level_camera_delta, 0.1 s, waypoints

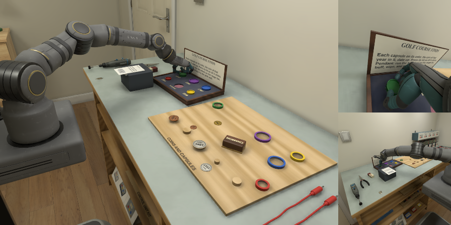R 64 431 1105, 9 91 41, 98 0 -21, 18, tips 14 17 91, 14 60 92, 5 37 56. Base. Camera 456, 0 50 87, 100 0 0

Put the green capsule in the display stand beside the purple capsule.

R500503500500501500497t500501500i500498499m500500500 B500500500
